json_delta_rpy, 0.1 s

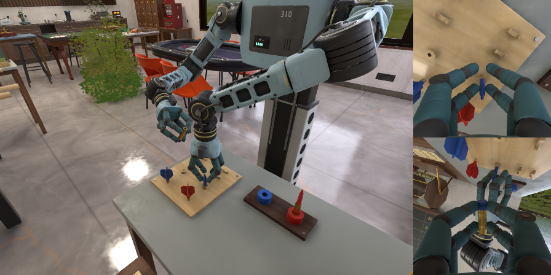R 488 -61 146, 25 90 -36, -94 14 -30, 8, tips 19 -11 131, 19 13 130, -19 13 130, -19 -11 131. L 484 43 47, 0 0 -100, -50 87 0, 9, tips 19 13 131, 19 -12 131, -19 -12 131, -19 13 131. Base. Camera 828 403 487, -59 -61 -53, -71 70 -2

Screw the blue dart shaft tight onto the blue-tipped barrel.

{"right": {"grip": 0.00}, "left": {"grip": 0.01, "thumb": {"thumb_x": 0.0, "thumb_y": -1.6, "thumb_z": 0.0}, "middle": {"middle_x": 0.0, "middle_y": -3.3, "middle_z": 0.1}, "ring": {"ring_x": 0.0, "ring_y": 4.5, "ring_z": 0.1}}}
